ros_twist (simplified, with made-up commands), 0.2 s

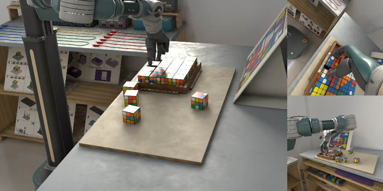R 427 -35 71, 0 -27 -96, -3 96 -27, 48, tips 15 16 124, 24 78 125, 7 79 126, -10 40 66, -21 39 60. Base. Camera 942 -1360 657, -35 82 -46, 93 36 -6

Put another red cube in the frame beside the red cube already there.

twist: {linear: {x: 0.002, y: -0.038, z: -0.003}, angular: {x: 0.00, y: 0.00, z: 0.00}}
gripper: {position: 0.048}
thumb: {thumb_x: 0.000, thumb_y: 0.000, thumb_z: 0.000}
index: {index_x: 0.000, index_y: 0.000, index_z: 0.000}
middle: {middle_x: 0.000, middle_y: 0.000, middle_z: 0.000}
ring: {ring_x: 0.000, ring_y: 0.000, ring_z: 0.000}
little: {little_x: 0.000, little_y: 0.000, little_z: 0.000}
cmd_vel: {linear: {x: 0.000, y: 0.000}, angular: {z: 0.00}}
